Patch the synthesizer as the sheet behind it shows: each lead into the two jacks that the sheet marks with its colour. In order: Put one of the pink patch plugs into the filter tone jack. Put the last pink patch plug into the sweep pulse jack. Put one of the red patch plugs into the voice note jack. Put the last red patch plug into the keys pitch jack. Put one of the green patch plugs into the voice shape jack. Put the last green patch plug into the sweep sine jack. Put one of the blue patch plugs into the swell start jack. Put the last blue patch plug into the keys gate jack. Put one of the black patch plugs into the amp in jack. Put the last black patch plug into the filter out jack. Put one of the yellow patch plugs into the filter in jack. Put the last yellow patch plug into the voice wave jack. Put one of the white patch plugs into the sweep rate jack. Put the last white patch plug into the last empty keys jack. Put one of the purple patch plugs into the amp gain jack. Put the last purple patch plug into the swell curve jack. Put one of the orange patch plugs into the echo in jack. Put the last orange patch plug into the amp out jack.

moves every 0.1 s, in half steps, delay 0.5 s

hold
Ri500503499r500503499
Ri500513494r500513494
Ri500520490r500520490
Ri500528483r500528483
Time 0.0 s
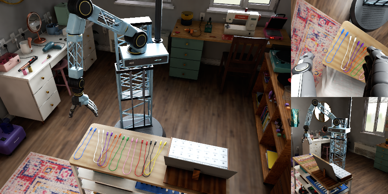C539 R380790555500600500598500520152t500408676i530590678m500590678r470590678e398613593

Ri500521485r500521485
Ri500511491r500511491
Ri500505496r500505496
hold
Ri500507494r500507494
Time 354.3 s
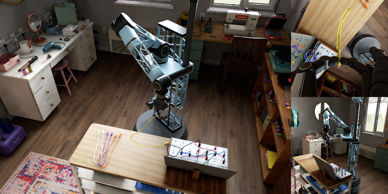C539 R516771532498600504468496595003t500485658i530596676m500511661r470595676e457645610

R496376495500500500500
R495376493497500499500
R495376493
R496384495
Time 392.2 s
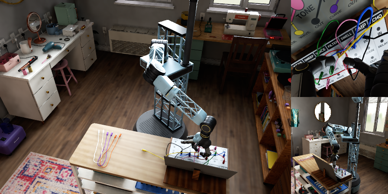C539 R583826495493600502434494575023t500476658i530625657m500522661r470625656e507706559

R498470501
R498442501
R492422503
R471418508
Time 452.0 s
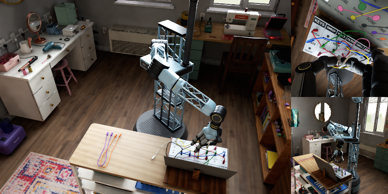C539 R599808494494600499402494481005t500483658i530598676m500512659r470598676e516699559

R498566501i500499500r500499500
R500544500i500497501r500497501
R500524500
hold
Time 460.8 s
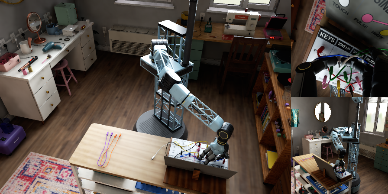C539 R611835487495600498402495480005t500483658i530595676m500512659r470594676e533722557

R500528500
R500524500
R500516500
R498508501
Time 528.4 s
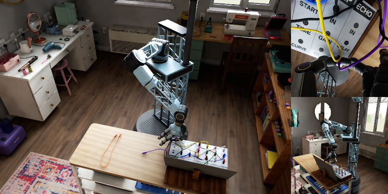C539 R548837531494600499401494485005t500483657i530616664m500512659r470616664e475691570

R518490498500510500500i500491504r500491504
R527494497500528500500
R532500495498546501500
R536502494497558499500
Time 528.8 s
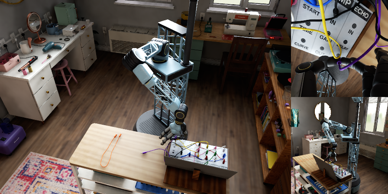C539 R548833531494600499401494485005t500483657i530607670m500512660r470607670e474688571

R536502494497562499500
R532500495496564499500
R533502492496564501500
R522502486498556501500
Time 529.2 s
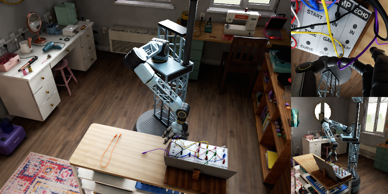C539 R551831530494600500400494495005t500484657i530596675m500512660r470596675e477688570

R510504480498546501500
R496504470498528501500
R492504467
R490502465499502498500
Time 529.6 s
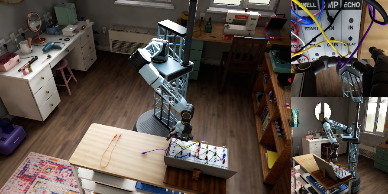C539 R560832529494600500411494545005t500484657i530595676m500512660r470595676e487687567

R489500468
R489500470
R489500470
R489498476
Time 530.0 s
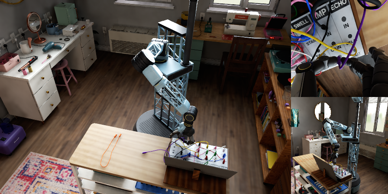C539 R562833525493600501427494568005t500484657i530595676m500512660r470595676e489688566

R491496482
R496496495
R500494506
R501494510
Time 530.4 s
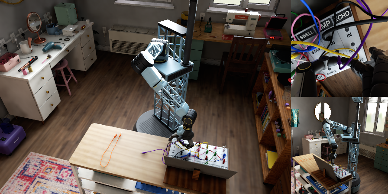C539 R559833517494600501428495569005t500484657i530595676m500512660r470595676e488692565

R501496508
hold
R501498502
hold
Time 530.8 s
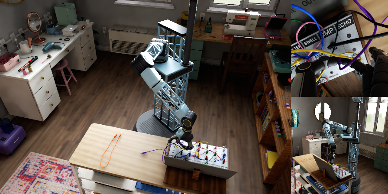C539 R558833514494600501428495569005t500484657i530595676m500512660r470595676e488692565

hold
R501506502501500502500
R500510500
R497510492
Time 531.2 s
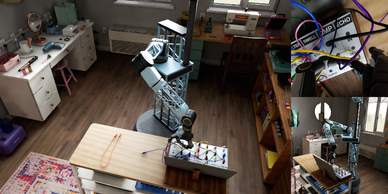C539 R558832515494600501428495569005t500484657i530595676m500512660r470595676e487691566

R492506484
R488502479
R488500479
hold
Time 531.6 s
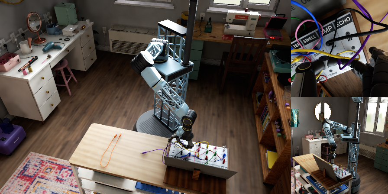C539 R558833515493600501428494569005t500484657i530595676m500512660r470595676e488692565

R501498502
R507496514
R510494522
R509494520
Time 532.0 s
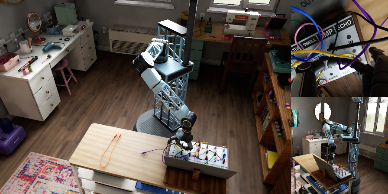C539 R557834512493600501428494569005t500484657i530595676m500512660r470595676e488694565

R507492514
hold
hold
hold
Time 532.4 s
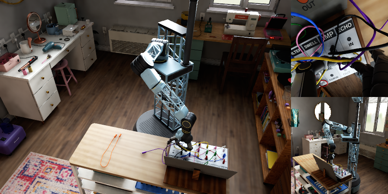C539 R557833512493600501428494569005t500484657i530595676m500512660r470595676e488693565

R500502500
R501504502
R501508502
R500512500502500499500
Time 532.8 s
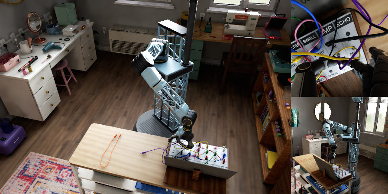C539 R558832515493600501428494569005t500484657i530595676m500512660r470595676e488691565

R500512500
R500510500
hold
R501504502
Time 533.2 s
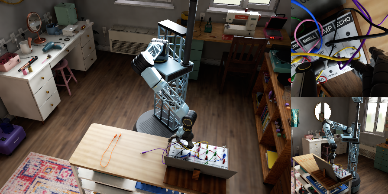C539 R558833515493600501428494569005t500484657i530595676m500512660r470595676e488692565

hold
hold
hold
R500506500
